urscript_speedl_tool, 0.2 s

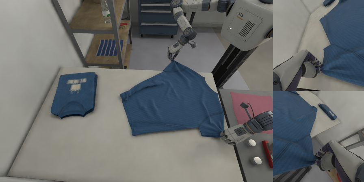R 274 799 823, 1 100 0, -95 1 -30, 1, tips 16 36 124, 22 53 126, 6 53 126, -12 47 122, -27 49 110. L 474 796 200, 1 100 0, 95 -1 31, 0, tips 13 -41 125, 23 -52 126, 4 -51 126, -12 -47 121, -28 -49 110. Base. Camera 1641, -2 84 54, 100 2 0

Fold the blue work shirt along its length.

speedl(in_tool([0.000, 0.000, 0.000, 0.00, 0.00, 0.00]), a=5) # right
rq_move(255) # right
set_thumb([0.000, 0.000, 0.000]) # right
set_index([0.000, 0.000, 0.000]) # right
set_middle([0.000, 0.000, 0.000]) # right
set_ring([0.000, 0.000, 0.000]) # right
set_little([0.000, 0.000, 0.000]) # right
speedl(in_tool([0.024, -0.001, -0.085, 0.00, 0.00, 0.00]), a=5) # left
rq_move(255) # left
set_thumb([0.000, 0.000, 0.000]) # left
set_index([0.000, 0.000, 0.000]) # left
set_middle([0.000, 0.000, 0.000]) # left
set_ring([0.000, 0.000, 0.000]) # left
set_little([0.000, 0.000, 0.000]) # left
set_base([0.000, 0.000, 0.00])
